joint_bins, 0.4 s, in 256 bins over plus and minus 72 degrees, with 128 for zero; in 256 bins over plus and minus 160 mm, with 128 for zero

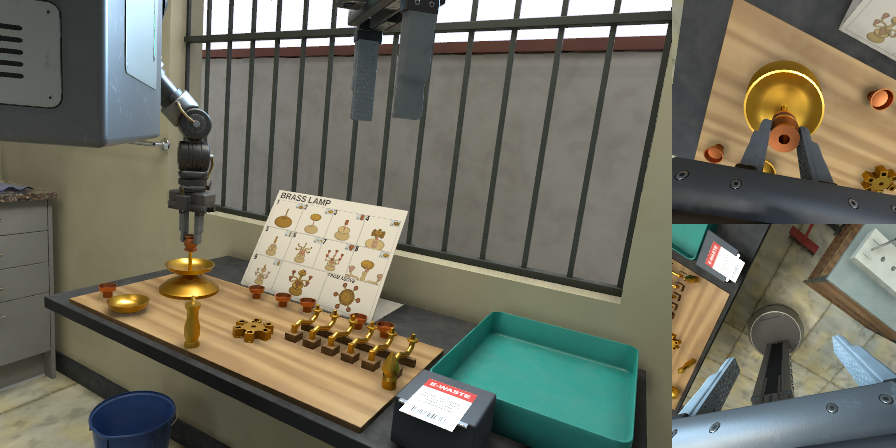R joints 122 27 -92 140 -75 28 -154, 350 -164 466, 0 0 -100, 0 -100 0, 110. L joints 72 105 -118 99 -44 -2 -43, 157 680 151, 0 0 -100, 82 -58 0, 30. Torso joints 931. Camera 214 -571 437, 24 95 -18, 97 -23 8

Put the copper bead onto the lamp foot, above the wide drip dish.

128 128 128 128 128 128 128 255 128 126 125 127 131 128 128 0 128
